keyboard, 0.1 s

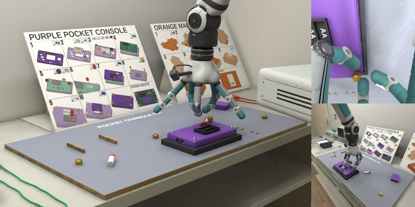R 126 354 1281, 0 100 0, 23 0 97, 25, tips 0 -20 133, 111 -36 131, 12 16 133, -12 17 133, -113 -37 129. Base. Camera 424, 1 25 97, 100 -2 0

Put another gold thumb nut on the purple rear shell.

> a24 f2 s9 e8
